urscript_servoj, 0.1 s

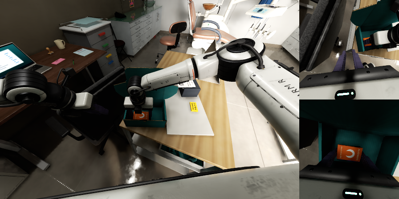R joints 93 7 -115 88 -90 66 -90, 447 4 819, 6 -1 -100, -15 -99 0, 90. L joints 98 63 -101 130 -102 64 -119, 425 177 939, 31 -25 -92, -18 -96 20, 26. Torso joints 365. Base. Head -7 50. Camera 147 -9 1330, 64 -8 -76, -12 -99 0
servoj([1.6268, 0.1157, -2.0034, 1.5298, -1.5623, 1.1500, -1.5729]) # right
rq_move(76) # right
servoj([1.7041, 1.0974, -1.7704, 2.2621, -1.7786, 1.1087, -2.0742]) # left
rq_move(204) # left
set_torso([0.365])
set_base([0.000, 0.000, 0.0000])
set_head([-0.1210, 0.8692])

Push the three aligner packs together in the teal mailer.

servoj([1.6191, 0.1133, -1.9987, 1.4849, -1.5532, 1.1529, -1.6151]) # right
rq_move(88) # right
set_base([0.000, 0.000, 0.0001])
